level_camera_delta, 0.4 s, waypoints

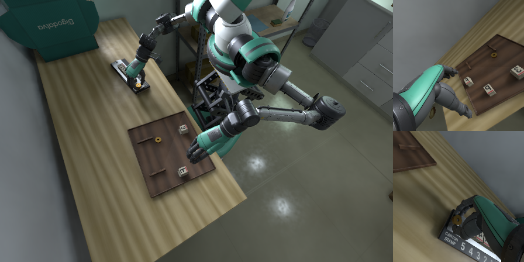R -236 742 687, 1 100 0, -72 1 -69, 25, tips 12 27 124, 23 66 125, 6 66 124, -10 40 60, -22 40 54. L 84 611 280, 0 100 1, 92 0 40, 96, tips 15 12 123, 21 -106 124, 4 -106 125, -13 -107 122, -28 -104 102. Base. Camera 786, 8 86 50, 100 -9 0

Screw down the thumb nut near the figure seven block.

R499499500499399500501t501500500i500501500m500500500r500500500l500500500 L500500500 B500500500
